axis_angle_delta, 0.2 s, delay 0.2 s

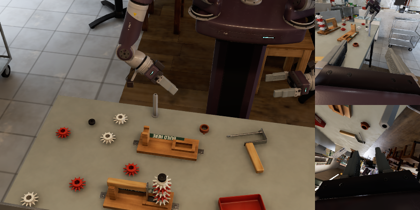R 404 -274 1012, 13 78 -61, -83 -25 -49, 38. L 322 98 1008, 23 -97 -7, -97 -22 -13, 94. Base. Camera 1476 -172 2001, -70 -10 -71, -15 99 1

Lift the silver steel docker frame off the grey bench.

right position: 2.1 2.7 -0.3; rotation: -0.18 -0.63 0.76 17.9
left position: 0.0 0.0 0.0; rotation: -0.48 -0.86 -0.15 0.1
